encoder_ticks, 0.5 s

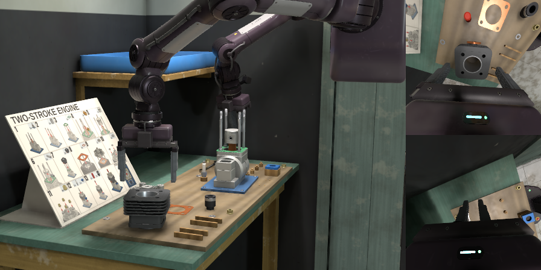R joints 100 40 -134 76 -69 6 -127, 515 -399 134, -9 -28 -95, -95 31 0, 22. L joints 98 52 -124 86 -62 7 -130, 507 341 132, 0 -1 -100, -96 -27 0, 109. Torso joints 808. Base. Camera -92 1596 475, 34 -92 -17, -94 -35 0
3188,2502,524,2912,1260,2117,608,22,3167,2637,632,3030,1345,2129,574,109,808,0,0,2048

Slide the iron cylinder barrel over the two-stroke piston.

3190,2503,524,2914,1259,2117,608,22,3136,2623,625,2999,1369,2125,567,109,808,0,0,2048
